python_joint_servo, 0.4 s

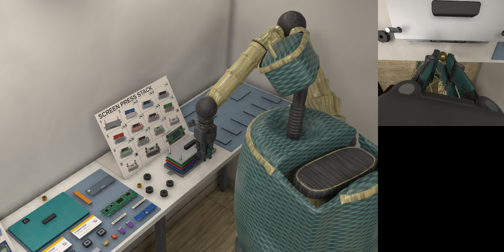R joints 119 22 59 131 99 59 96, 485 26 87, 0 0 -100, 5 -100 0, 17. Torso joints 643. Base. Camera -717 855 1306, 68 -43 -59, -52 -85 1
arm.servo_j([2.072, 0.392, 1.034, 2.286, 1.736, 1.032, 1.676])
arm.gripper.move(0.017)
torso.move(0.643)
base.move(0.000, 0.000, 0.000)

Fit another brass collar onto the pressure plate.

arm.servo_j([2.138, 0.556, 1.009, 2.257, 1.822, 1.107, 1.457])
arm.gripper.move(0.008)
